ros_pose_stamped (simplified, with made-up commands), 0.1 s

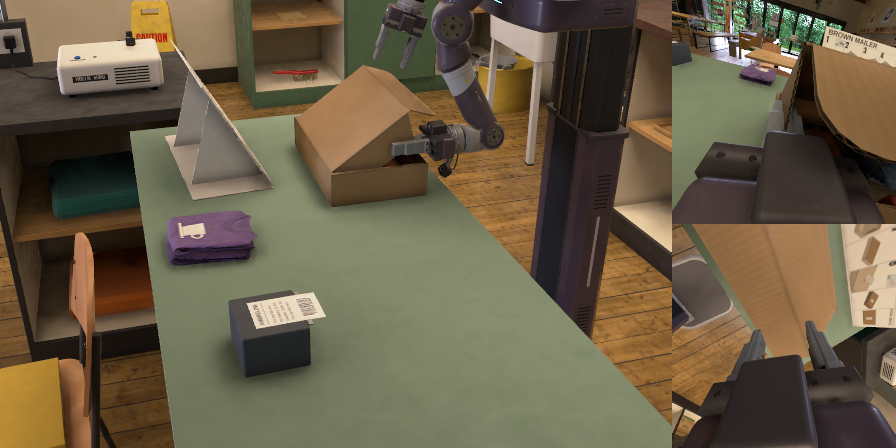R 347 -93 248, 34 1 -94, 93 -15 34, 60. L 406 158 122, 100 7 -1, 7 -100 5, 7. Base. Camera 910 1769 815, -20 -86 -47, -97 23 -1
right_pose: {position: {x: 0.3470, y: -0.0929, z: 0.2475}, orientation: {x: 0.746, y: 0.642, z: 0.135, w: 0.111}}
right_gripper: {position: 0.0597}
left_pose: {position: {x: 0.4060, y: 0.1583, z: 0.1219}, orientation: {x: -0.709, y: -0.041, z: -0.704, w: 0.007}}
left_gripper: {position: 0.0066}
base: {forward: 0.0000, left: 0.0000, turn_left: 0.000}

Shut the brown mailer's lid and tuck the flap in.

right_pose: {position: {x: 0.3490, y: -0.0669, z: 0.2378}, orientation: {x: 0.714, y: 0.681, z: 0.119, w: 0.109}}
left_pose: {position: {x: 0.4063, y: 0.1590, z: 0.1214}, orientation: {x: -0.710, y: -0.043, z: -0.703, w: 0.007}}
left_gripper: {position: 0.0052}
